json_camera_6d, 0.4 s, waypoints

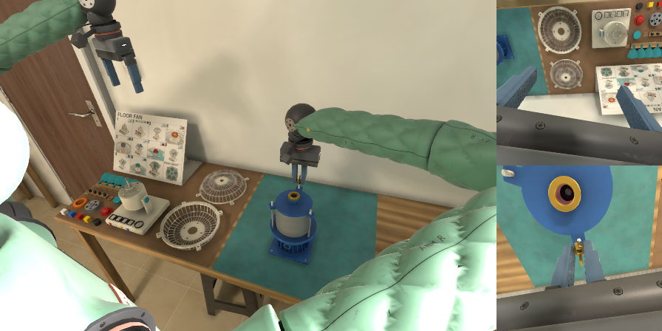R 161 43 857, 8 80 59, -93 -16 34, 14. L -338 -225 753, 9 80 59, -78 -32 54, 110. Base. Camera 1571, -8 -80 -59
{"right": {"position": [0.161, 0.043, 0.857], "rotation": [-0.369, 0.578, -0.728, -0.926, -0.158, 0.344], "gripper": 0.014}, "left": {"position": [-0.338, -0.225, 0.753], "rotation": [-0.623, 0.506, -0.597, -0.778, -0.317, 0.543], "gripper": 0.110}, "base": [0.000, 0.000, 0.000]}

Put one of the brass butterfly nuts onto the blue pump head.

{"right": {"position": [0.162, 0.051, 0.863], "rotation": [-0.369, 0.578, -0.728, -0.926, -0.157, 0.344], "gripper": 0.007}, "left": {"position": [-0.338, -0.225, 0.752], "rotation": [-0.623, 0.506, -0.597, -0.778, -0.317, 0.543], "gripper": 0.110}, "base": [0.000, 0.000, 0.000]}
